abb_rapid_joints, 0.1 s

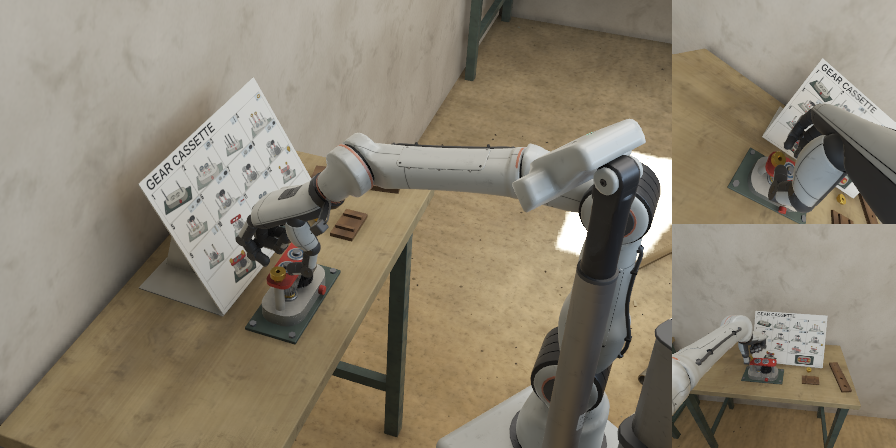R joints -31 -9 111 -12 45 -11, 505 298 125, 2 2 -100, 86 52 3, 18, tips 24 39 154, 24 95 156, 9 61 105, -14 57 94, -30 56 84. Torso joints 325. Base. Camera -624 947 1246, 65 -44 -62, -57 -82 -1
MoveAbsJ [-31.4,-9.0,111.2,-11.7,45.2,-11.4], vmax, fine, tool0;
g_MoveTo 18.2;
Set_thumb [24.4,38.6,154.2];
Set_index [24.5,95.0,156.5];
Set_middle [9.1,61.3,104.9];
Set_ring [-14.1,56.8,94.1];
Set_little [-30.3,55.6,84.3];
Set_torso [325.1];
Set_base [0.0,0.0,0.0];

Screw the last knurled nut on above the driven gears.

MoveAbsJ [-30.0,-8.8,108.3,-18.0,48.8,-4.1], vmax, fine, tool0;
Set_thumb [24.5,38.4,154.2];
Set_index [24.5,95.1,156.4];
Set_middle [9.1,61.3,104.6];
Set_ring [-14.2,56.8,93.7];
Set_little [-29.8,55.6,83.8];
Set_base [0.1,0.0,0.0];
